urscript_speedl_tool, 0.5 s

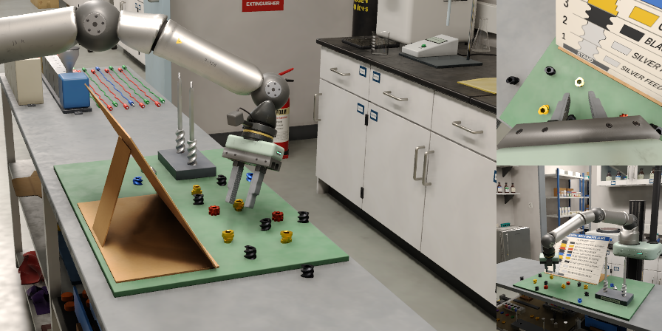R -8 575 1507, -25 89 -38, -83 0 55, 35. Base. Camera 661, 0 32 95, 100 -1 0

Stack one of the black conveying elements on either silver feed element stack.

speedl(in_tool([0.097, -0.117, 0.077, 0.46, 0.43, -0.67]), a=5)
rq_move(175)
set_base([0.000, 0.000, 0.000])
